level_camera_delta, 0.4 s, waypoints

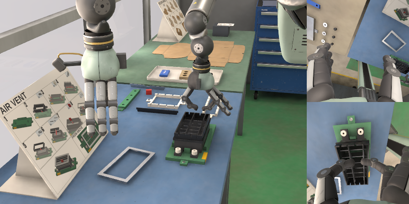R 153 578 1309, -1 100 0, 96 1 -27, 13, tips 0 -16 129, 23 102 129, 0 14 130, -23 101 131. L -114 355 799, 0 100 0, -6 0 100, 126, tips 0 76 145, 23 -74 147, 0 -74 147, -23 -74 147. Base. Camera 679, -1 38 92, 100 2 0

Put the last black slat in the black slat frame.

R499502504501501500501t500501500i500499500m500500500r500502498 L499499505499500500500 B545402500
